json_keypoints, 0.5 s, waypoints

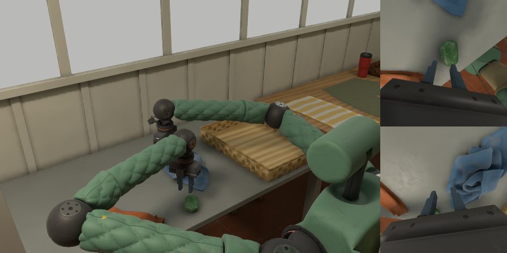R 806 109 135, 0 0 -100, 39 -92 0, 34. L 611 153 95, 0 -1 -100, -87 -50 0, 32. Base. Camera -305 798 932, 72 -53 -46, -60 -80 -2
{"right": {"points": [805.8, 109.2, 254.5, 795.5, 134.2, 134.5, 816.6, 84.3, 134.5]}, "left": {"points": [611.2, 153.2, 215.2, 588.6, 139.6, 95.2, 634.0, 165.6, 95.1]}, "base": [0.0, 0.0, 0.000]}

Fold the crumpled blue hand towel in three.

{"right": {"points": [805.9, 110.2, 254.3, 795.6, 135.0, 134.2, 816.7, 85.1, 134.3]}, "left": {"points": [611.1, 154.7, 214.7, 588.8, 140.9, 94.7, 634.2, 166.9, 94.7]}, "base": [13.9, -30.6, -0.001]}
